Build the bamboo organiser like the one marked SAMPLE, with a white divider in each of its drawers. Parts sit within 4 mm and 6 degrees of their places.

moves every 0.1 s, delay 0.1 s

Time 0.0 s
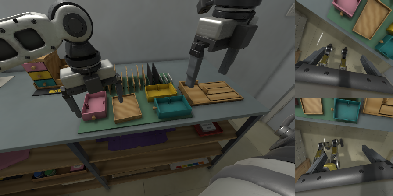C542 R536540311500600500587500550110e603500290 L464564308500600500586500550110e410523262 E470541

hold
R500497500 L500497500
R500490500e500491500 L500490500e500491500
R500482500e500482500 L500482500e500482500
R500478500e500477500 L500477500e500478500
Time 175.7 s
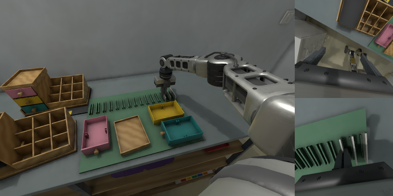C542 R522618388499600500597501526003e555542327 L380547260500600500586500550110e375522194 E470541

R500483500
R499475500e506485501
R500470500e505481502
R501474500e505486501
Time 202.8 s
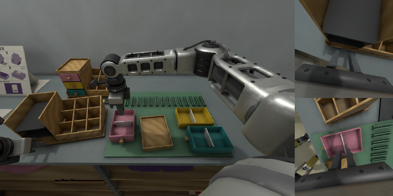C542 R470598334500600500494500600016e542535329 L389612304490585552598500518030e377546208 E470541

L496500513
L498500511
L498500508
L499500506
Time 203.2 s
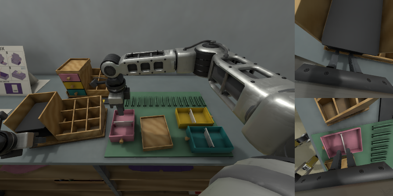C542 R470598334500600500494500600016e542535329 L388612309491585552598500518030e378547212 E470541

L499499504
L500499500
L502500492
L503499485
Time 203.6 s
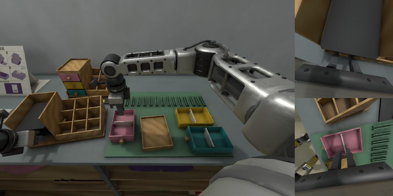C542 R470598334500600500494500600016e542535329 L388612309490585552598500518030e378547213 E470541

L502494486
L501488490
R500500500 L501480495
L500475499
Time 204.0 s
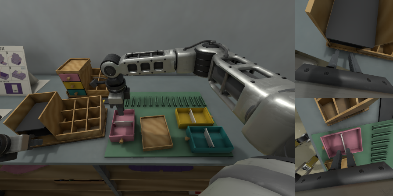C542 R470598334500600500494500600016e542535329 L389607304490585552598500518030e376544207 E470541

L500477500
L500483500
L500491500
hold
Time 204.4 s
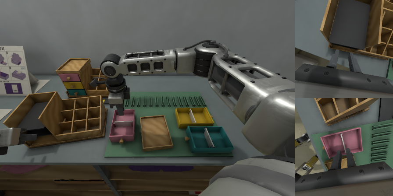C542 R470598334500600500494500600016e542535329 L389599304491585552598500518030e376542206 E470541

hold
hold
hold
L499501506
L499501511
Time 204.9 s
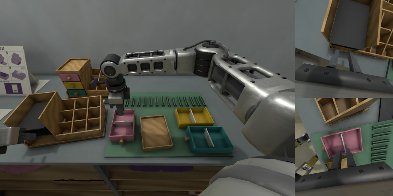C542 R470597334500600500494500600016e542535329 L389599304490585552598500518030e376542206 E470541

L499500511
L499499509
L498500507
L499500505
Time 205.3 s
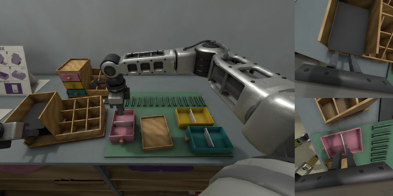C542 R470597334500600500494500600016e542535329 L388599309491585552598500518030e377543211 E470541

L499500503
L500500499
L502500490
L503499480499499500500e497495485
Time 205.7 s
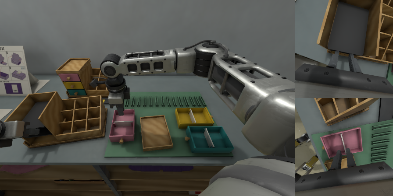C542 R470598334500600500493500600016e542535329 L388599309491585552598500518030e377543211 E470541

L502494476498498499500e496491480
L500488475497498498500
L497479474493496497500
L494469472490494497500
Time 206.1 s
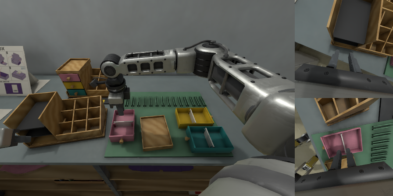C542 R470598334500600500494500600016e542535329 L388594297491588547597498522030e375538201 E470541

L492461468488493496500
L491456465487492495500
L491454464486492495500
L491454463486492495500
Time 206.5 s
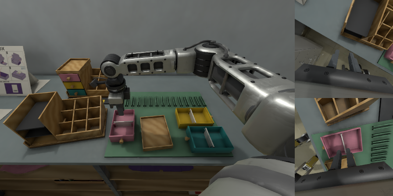C542 R470598334500600500494500600016e542535329 L385575282492595529594497534030e375531196 E470541

L491454463486491495500
L491454464486491495500e501483496
L492458467487492495500e501484498
L494464471488494496500e501488501
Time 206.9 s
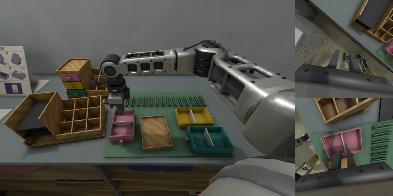C542 R470598334500600500494500600016e542535329 L381556266497600509589498546030e375524193 E470541

L495474479491495497500e501491502
L497483487494497498500
L498491494
hold
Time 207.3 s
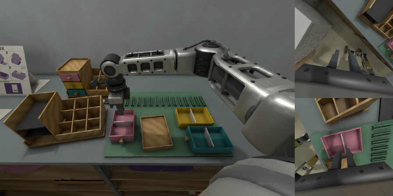C542 R470597334500600500494500600016e542535329 L380548260500600500587500550030e376521193 E470541

L500500500
hold
B499500499
B491500489
B478500472
R502499499 L502499499 B465501456
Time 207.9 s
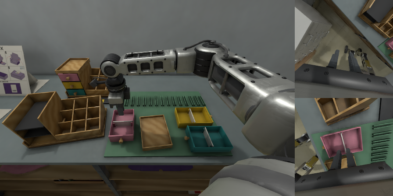C542 R470598333500600500494500600016e545535326 L380548259501600500587500550030e377521194 E470541

L503498499 B456502446
R501499499 B455503444
B461502451
B473501466
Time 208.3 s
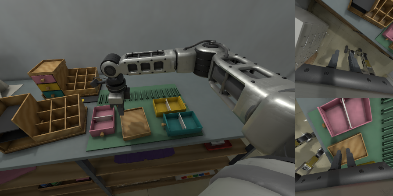C542 R470597334500600500493500600016e541535329 L380547260500600500587500550030e375521194 E470541

B488500484
L498501501 B498500489
R498501501 B499500478
B496501460
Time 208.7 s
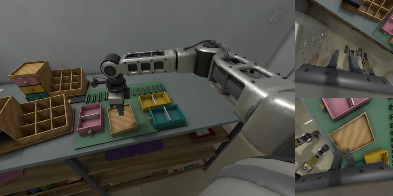C542 R470597334500600500493500600016e542535329 L380548260500600500587500550030e376521194 E470541

R502500500 B493501446
L501500500 B492500438
L500501501 B491500438
R501500500 B492500443
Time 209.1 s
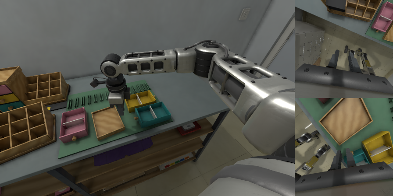C542 R470597334500600500494500600016e542535329 L380548260500600500587500550030e376521194 E470541

B494500454
B496500470
R498500500 L499500500 B498500488
L499500498
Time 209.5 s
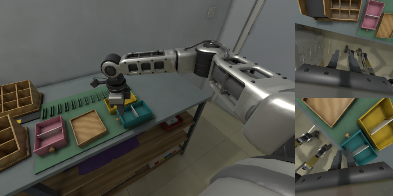C542 R470597334500600500493500600016e542535329 L380548260500600500587500550030e375521194 E470541

hold
hold
hold
E502500
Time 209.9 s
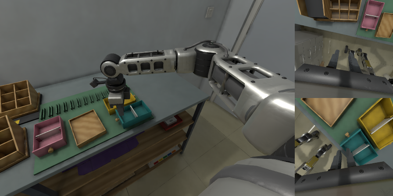C542 R470597334500600500494500600016e542535329 L380548259500600500587500550030e375521193 E470541

E519498
E548495
E581492
E606490
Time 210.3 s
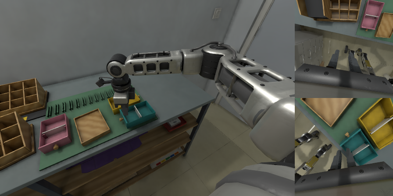C541 R483598336500600500505500600016e553535323 L385548273500600500592500539030e373522208 E477540

E613489
E601490
E570493
hold
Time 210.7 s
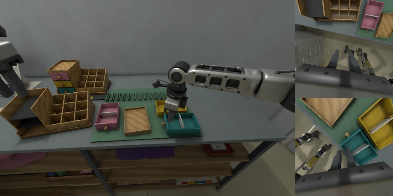C538 R534599331500600500549500587016e592537288 L418549318500600500600500495030e379523265 E503538

hold
hold
hold
hold
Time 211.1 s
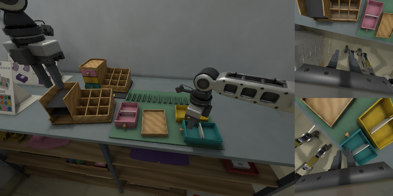C538 R543599327500600500556500583016e597537279 L426549324500600500599500486030e383523275 E508537

hold
R499500500500501500503
R496502503501509501500
R492504506502517502506
R490504508503525503500
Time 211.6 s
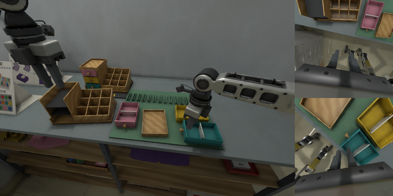C538 R542600328499600501564500577023e596537280 L426549324500600500599500486030e383523275 E508537

R490504509504530503503
R491505509504531503500
R493505509504531502500
R494504509504531502500e494500504
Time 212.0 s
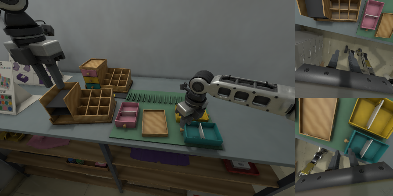C538 R538602332497600509593500537026e594540281 L426549324500600500599500486030e383523275 E508537

R495504509505531501505
R497505508505532501500
R497505507505533501500
R498505506505533499500
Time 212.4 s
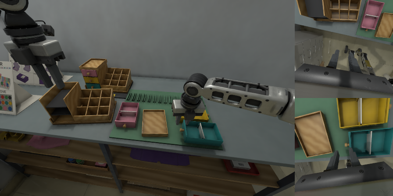C538 R536604336502599516599500489031e591541283 L426549324500600500599500486030e382523275 E508537

R498505505505531499500
R498504504504529499500e489500506
R499503504503526498500
R500502503503524498500
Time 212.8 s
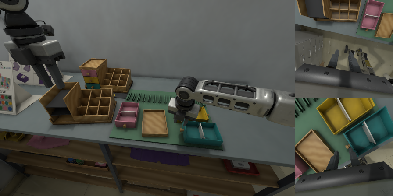C538 R535606338511598519587500451031e587542284 L426549324500600500599500486030e382523275 E508537

R499503501503523498500
R499502501503522498500
R498502501502522498500
R499502501502522497500
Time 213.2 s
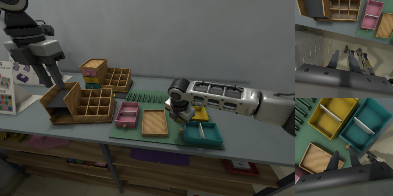C538 R535607339522596517562500422031e580544287 L426549324500600500599500486030e383523275 E508537

R499502500502521497500
R499501500501520497500
R499501500501519498500e487500504
R498502499501518498500
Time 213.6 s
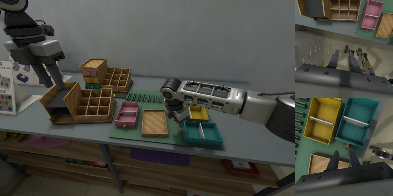C538 R534608339530595511535500406031e574545289 L426549324500600500599500486030e383523275 E508537

R498502499501518497500
R499503498501521497500
R500504498501524496500
R501506498500522497500
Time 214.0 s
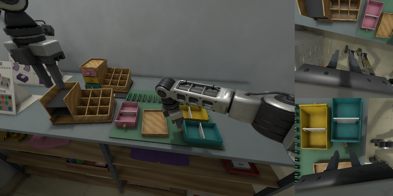C538 R534609338536593503508500400031e569546290 L427549324500600500599500486030e383523275 E508537

R502506498500516498500
R502504499500509498500
hold
hold
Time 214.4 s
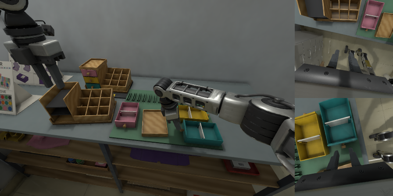C538 R534611338539592495487500401031e564549291 L426549324500600500599500486030e383523275 E508537

hold
hold
R502509500500499501500
R504518500
R507522499e502507498
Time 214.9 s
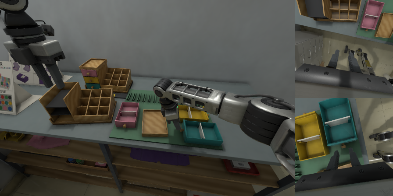C538 R535613338539592495488500401031e564551290 L427549324500600500599500486030e383523275 E508537

R508522499500499500500
R509517499
R509511499
hold
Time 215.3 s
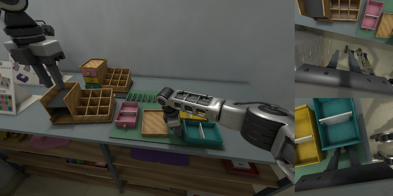C538 R538621337539592495489500401031e565553289 L426549324500600500599500486030e383523275 E508537

R502501500
R501500500500500500469
hold
hold
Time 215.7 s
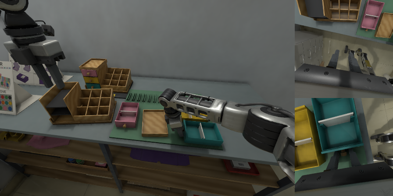C538 R540622337539592495489500401023e566553289 L427549324500600500599500486030e383523275 E508537

hold
R500498500
R500491500
R499483500
R499475500
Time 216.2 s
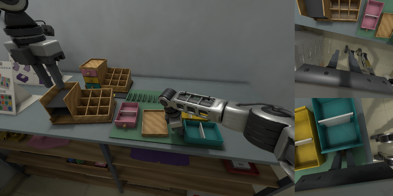C538 R540620337538592495489500401014e567552289 L426549324500600500599500486030e383523275 E508537

R500470500
R500474500
R500481500
R501491500
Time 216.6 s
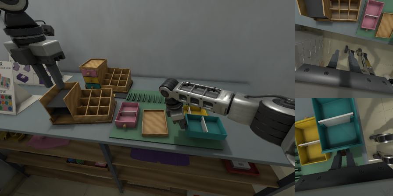C538 R539610337538592496489500401014e569548290 L426549324500600500599500486030e383523275 E508537

hold
R500500500
hold
hold
hold
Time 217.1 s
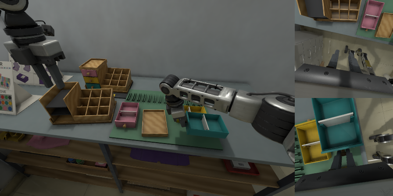C538 R539607337538592495489500401014e570547290 L426549324500600500599500486030e383523275 E508537

R500490500
R500479500e502487502
R500468500e504480502
R500461500e503478502
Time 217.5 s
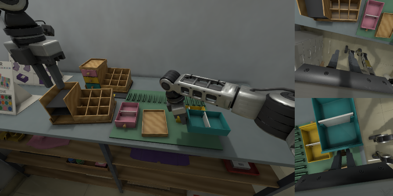C538 R539599337538592496489500401014e571542291 L426549324500600500599500486030e383523275 E508537

R500457500e502469502
R500456500e500460501 Le500500500
R500459500e499461499
R500464500e497465498
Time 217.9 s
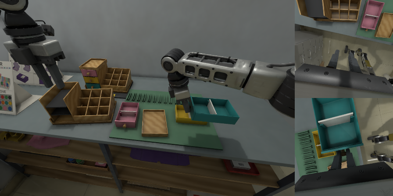C538 R539580337538592496489500401014e571527291 L426549324500600500599500486030e383523275 E508537

R500474500e497473497
R500483500e497480497
R500491500e498489498
Re498496500
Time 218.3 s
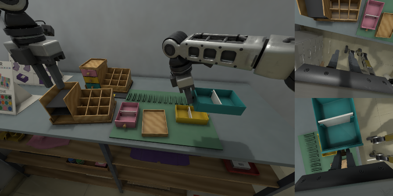C538 R540572337538592495489500401014e571518290 L426549324500600500599500486030e383523275 E508537

hold
hold
B500500501
B499500507
B497500519
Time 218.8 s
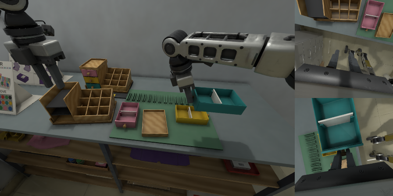C538 R539572337538592495489500401014e570518290 L426549324500600500599500486030e383523275 E508537

L499500499 B495500532
R498499499500500499500 B494500545
L498500499 B493500555
R499500500 B491499563
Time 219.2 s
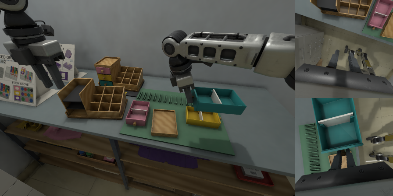C538 R539572337539592495489500401014e572518289 L426549324500600500599500486030e384523278 E508537

B490499569
B490499573
B490499574
L500500500 B490500572
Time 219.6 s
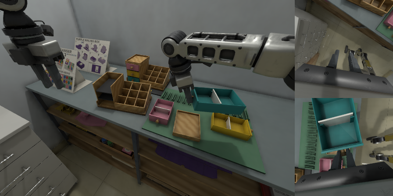C538 R539572337539592495489500401014e570518290 L426549324500600500599500486030e382523275 E508537

R500499500 B491500567
B492499560
B493499552
R502500500 B494500541
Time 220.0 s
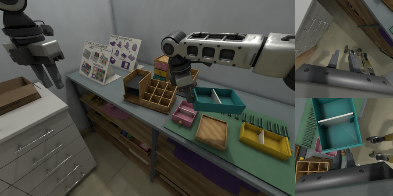C538 R539572337539592495489500401014e569518290 L426549324500600500599500486030e382523275 E508537

B496500528
R501500500 L501500501 B498500515
R502500500 B502500508
L502500501 B511500514
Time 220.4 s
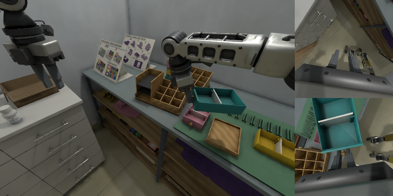C538 R539572337539592495489500401014e570518290 L426549324500600500599500486030e382523275 E508537

B523501529
R498501502 L498501502 B533501545
B541502557
L499501500 B547503565
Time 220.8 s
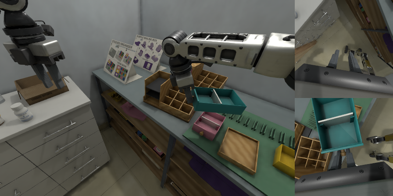C538 R539572337539592495489500401014e571518286 L426549324500600500599500486030e383523275 E508537

B550503569
R499500501 L499501500 B550503569
B547503564
B541502556
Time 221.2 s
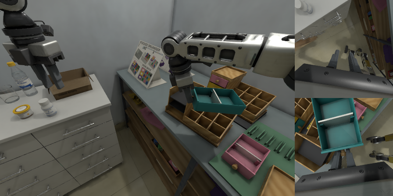C538 R539572337539592495489499401014e571518285 L426549324500600500599500486030e383523275 E508537

B532502544
L501499499 B521501530
R501499498 L501499499 B510500515
R502499498 L502499499
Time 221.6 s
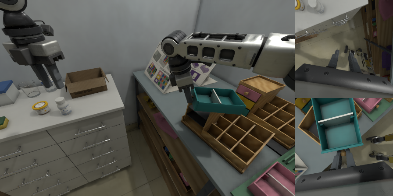C538 R539572337539592495489499401014e570518288 L426550324500600500599500486030e383523274 E508537

hold
L500500500
hold
hold
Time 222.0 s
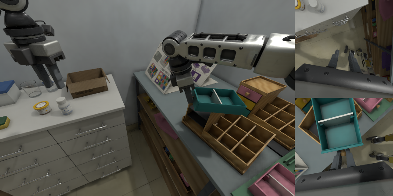C538 R540572337539592495489500401014e570518290 L426549324500600500599500486030e383523275 E508537

hold
R490500493500496500500e497492499
R479501486500492500500e494489499
R468503477500487499500e491492500
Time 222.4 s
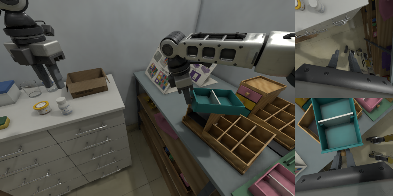C538 R535573334539592498495500400014e569515289 L426549324500600500599500486030e382523275 E508537

R462507470500481499500e490496501
R460512468500475499500e489500502
R464517471500472499500e489501502
R471521477499472499500
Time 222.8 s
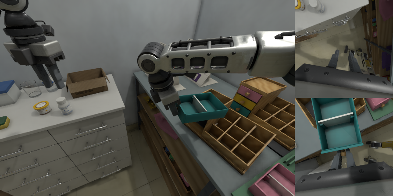C538 R519578321538592512530500405014e564515290 L426549324500600500599500486030e383523275 E508537

R479525483499473500500
R485535486500477500500
R491544486500482500500
R497547488500490500500
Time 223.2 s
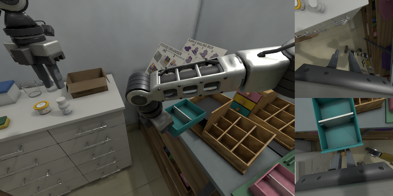C538 R512593314532592524561499421014e562521292 L426549324500600500599500486030e383523275 E508537

R503544492
R508535498
R511526504
R512518507
